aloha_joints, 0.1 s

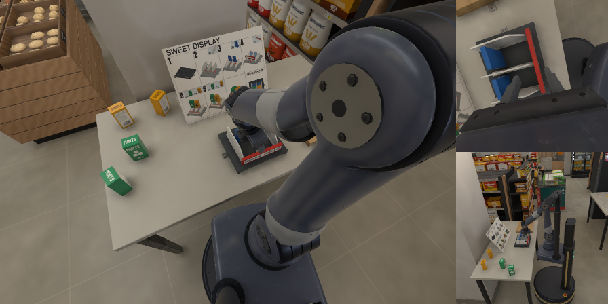R joints -11 10 119 -24 51 100, 353 -14 966, 10 -31 -95, -96 -29 -1, 51. Torso joints 494. Base. Head -9 58. Camera 7 142 1505, 52 -8 -85, -16 -99 0
[-0.199, 0.179, 2.075, -0.426, 0.896, 1.752, 0.47, 0.494, 0.000, 0.000, 0.000, -0.160, 1.021]

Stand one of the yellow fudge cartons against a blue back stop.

[-0.289, 0.213, 1.953, -0.400, 0.983, 1.726, 0.57, 0.494, 0.000, 0.000, 0.000, -0.162, 1.019]
